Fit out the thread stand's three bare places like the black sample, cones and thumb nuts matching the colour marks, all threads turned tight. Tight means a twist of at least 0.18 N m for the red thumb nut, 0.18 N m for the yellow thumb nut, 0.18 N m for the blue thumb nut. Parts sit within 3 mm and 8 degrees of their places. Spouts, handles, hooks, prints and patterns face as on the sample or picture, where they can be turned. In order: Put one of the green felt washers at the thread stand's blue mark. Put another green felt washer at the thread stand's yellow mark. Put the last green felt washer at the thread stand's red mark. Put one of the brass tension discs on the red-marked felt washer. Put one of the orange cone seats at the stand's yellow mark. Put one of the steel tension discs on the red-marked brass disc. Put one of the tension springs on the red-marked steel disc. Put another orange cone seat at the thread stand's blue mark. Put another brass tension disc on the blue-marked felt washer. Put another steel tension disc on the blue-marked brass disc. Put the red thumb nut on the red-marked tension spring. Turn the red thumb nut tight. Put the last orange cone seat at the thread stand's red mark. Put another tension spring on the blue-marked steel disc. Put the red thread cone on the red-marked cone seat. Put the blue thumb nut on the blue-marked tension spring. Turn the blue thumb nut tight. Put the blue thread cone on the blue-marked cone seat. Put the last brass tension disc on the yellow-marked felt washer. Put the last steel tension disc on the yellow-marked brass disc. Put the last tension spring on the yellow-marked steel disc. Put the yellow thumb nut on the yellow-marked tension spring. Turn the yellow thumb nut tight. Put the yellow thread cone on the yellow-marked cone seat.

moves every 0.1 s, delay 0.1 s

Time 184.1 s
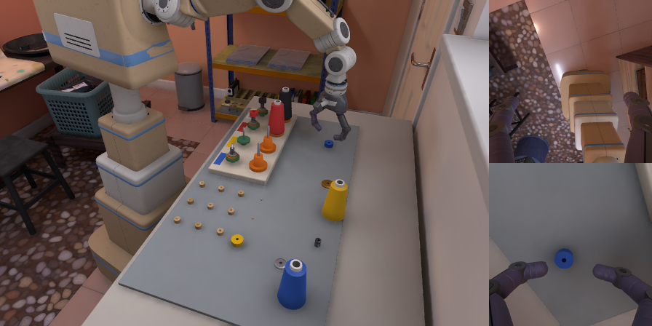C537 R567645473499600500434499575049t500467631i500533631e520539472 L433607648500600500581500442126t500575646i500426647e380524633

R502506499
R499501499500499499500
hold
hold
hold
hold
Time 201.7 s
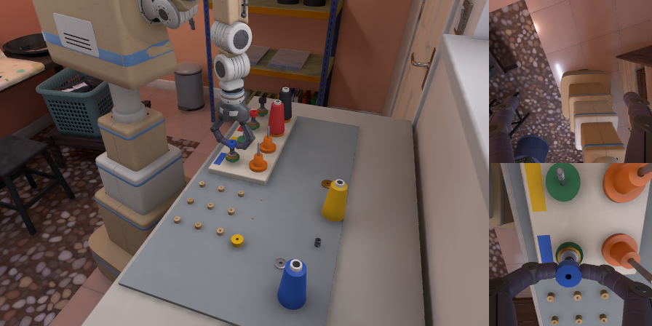C537 R494637447499600500585500447020t500480630i500516630e492511456 L433607648500600500581500442126t500575646i500426647e380524633

R498498499500511500500
hold
hold
R498498500500498499500t500509496i500486493
R498498500500495499500t500503499i500495498
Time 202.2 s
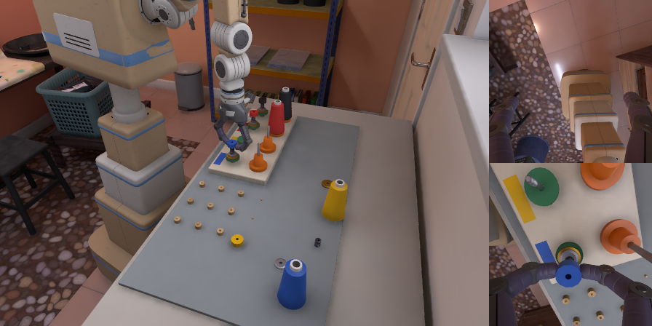C537 R494637447499600500574500433020t500480630i500516630e491511456 L433607648500600500581500442126t500575646i500426647e380524633

R498499500500491500500t500499500i500501500
R498499500500486500500t500497500i500503500
R498499500500470500500t500495500i500504499
R499499501500454500500t500493500i500508499
R499499501500447500500t500496500i500508499
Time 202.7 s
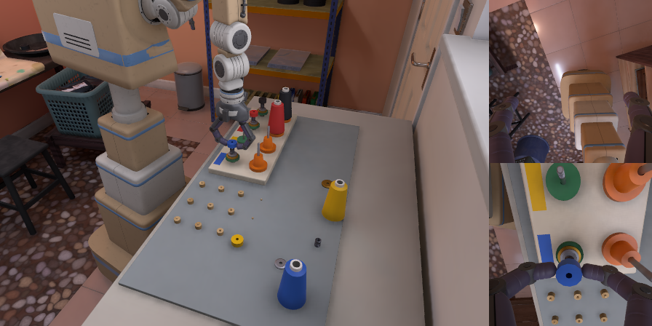C537 R494637447500600500593500464028t500475630i500520631e492511456 L433607648500600500581500442126t500575646i500426647e380524633

R498498501500445500500t500499500i500505500
R497498500500446500500t500502500i500501500
R497499500500446500500
R497499500501446500500
R498499500501446500500
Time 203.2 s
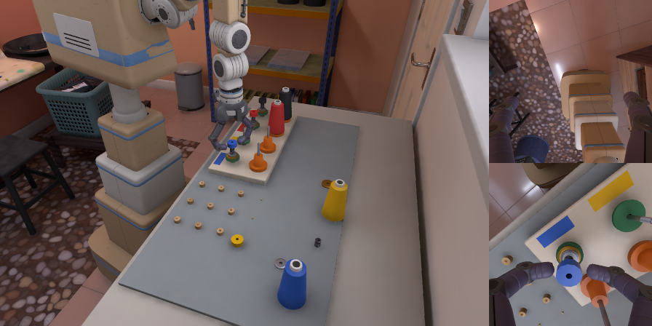C537 R494637448500600500580500560035t500474630i500526630e493511457 L433607648500600500581500442126t500575646i500426647e380524633

R498498500500445500500
R497498500499447500500
R497499499500447500500
R498499499500447500500
R498499499500446500500
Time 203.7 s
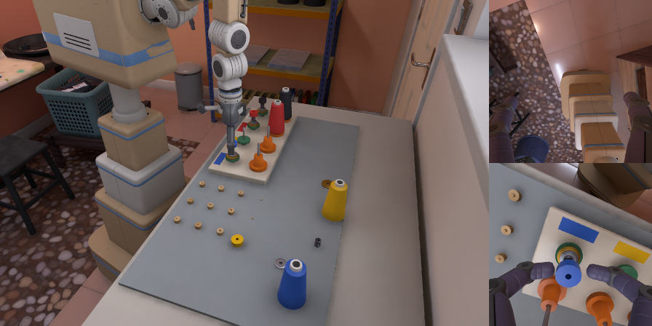C537 R493637447500600500479500598034t500474630i500525630e494512458 L433607648500600500581500442126t500575646i500426647e380524633

R498498499500446500500
R498498498500446500500
R498498498500445500500
R499499499501446500500
R499499499501447499500
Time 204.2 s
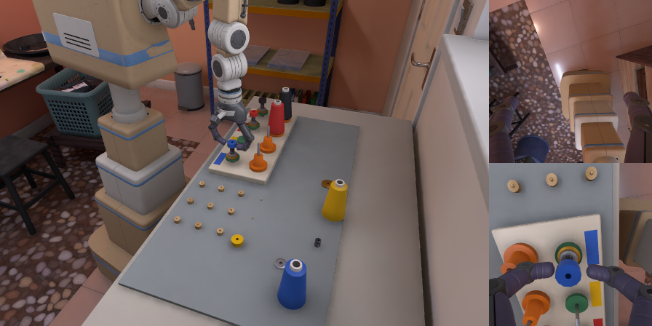C537 R493637447500600500409500542034t500474630i500525630e495512459 L433607648500600500581500442126t500575646i500426647e380524633

R499499498500447499500
R499499499500446500500
R500499499500446500500
R500498499500446500500
R500498500500445500500
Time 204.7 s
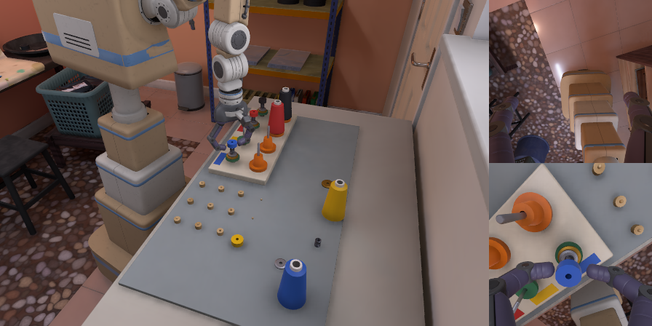C537 R494637447500600500417500445034t500474630i500525630e497512460 L433607648500600500581500442126t500575646i500426647e380524633

R499499500500446499500
R499499500500446499500
R500498500500446500500
R500498500500447500500
R499499500500450500500
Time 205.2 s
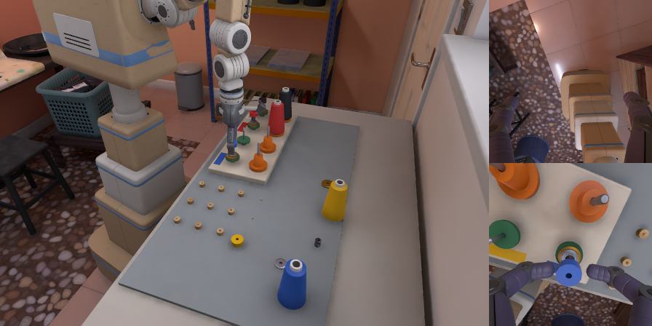C537 R494637447500600500504500400034t500474630i500525630e499513461 L433607648500600500581500442126t500575646i500426647e380524633

R499499500500469500500
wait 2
R498499500500500500500
hold
Rt500505500i500495501
hold
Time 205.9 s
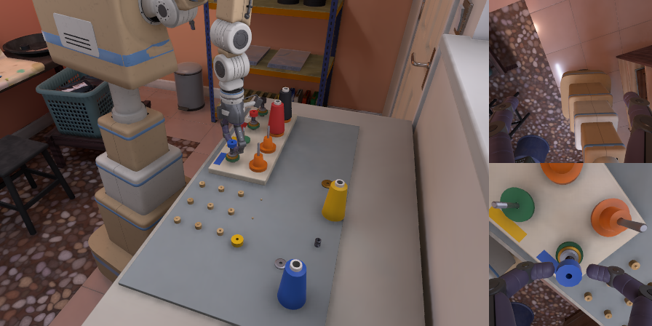C537 R494637447499600500541500409033t500475630i500525630e500513462 L433607648500600500581500442126t500575646i500426647e380524633

R499498499501501500500i500495500
R499498499500502500500t500498500i500495500
R499499499500503499500i500495500
R498499499500505500500i500495500
R498499500500509500500t500502499i500497498
